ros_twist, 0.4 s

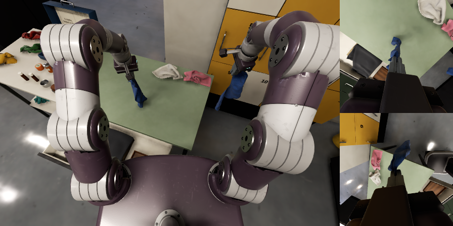R 513 -293 521, 25 -5 -97, -96 -14 -24, 4. L 551 190 453, 22 -1 -98, 16 -99 4, 3. Base. Head 0 60. Camera 10 -1 1024, 50 0 -87, 0 -100 0

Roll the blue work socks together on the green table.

right_twist: {linear: {x: 0.000, y: 0.000, z: 0.000}, angular: {x: 0.00, y: 0.00, z: 0.00}}
right_gripper: {position: 0.000}
left_twist: {linear: {x: -0.063, y: -0.073, z: -0.093}, angular: {x: 0.02, y: 0.15, z: -0.22}}
left_gripper: {position: 0.003}
cmd_vel: {linear: {x: 0.000, y: 0.000}, angular: {z: 0.000}}
head: {pan: 0.00, tilt: 0.00}
